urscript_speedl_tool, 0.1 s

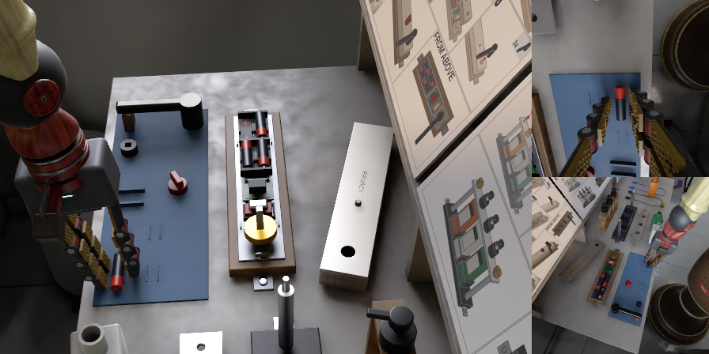R -192 684 520, 14 99 1, -99 14 -6, 27. Camera 707, -1 72 69, 100 2 0

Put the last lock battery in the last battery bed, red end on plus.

speedl(in_tool([0.000, 0.000, 0.000, 0.00, 0.00, 0.00]), a=5)
rq_move(242)
